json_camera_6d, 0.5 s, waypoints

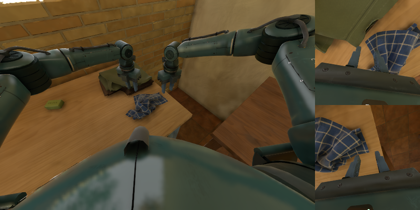R 55 -87 590, -5 62 78, 86 -38 35, 40. L -143 -100 599, -2 60 80, 91 33 -23, 35. Base. Head -8 52. Camera 494, 0 -62 -79
{"right": {"position": [0.055, -0.087, 0.590], "rotation": [-0.512, -0.686, 0.516, 0.858, -0.376, 0.351], "gripper": 0.040}, "left": {"position": [-0.143, -0.100, 0.599], "rotation": [0.403, -0.729, 0.553, 0.915, 0.332, -0.230], "gripper": 0.035}, "base": [0.000, 0.000, 0.000], "head": [-0.140, 0.908]}

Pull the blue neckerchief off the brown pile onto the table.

{"right": {"position": [0.051, -0.072, 0.588], "rotation": [-0.628, -0.612, 0.481, 0.778, -0.494, 0.388], "gripper": 0.040}, "left": {"position": [-0.144, -0.096, 0.605], "rotation": [0.394, -0.728, 0.561, 0.919, 0.315, -0.237], "gripper": 0.035}, "base": [0.000, 0.000, 0.000], "head": [-0.139, 0.908]}
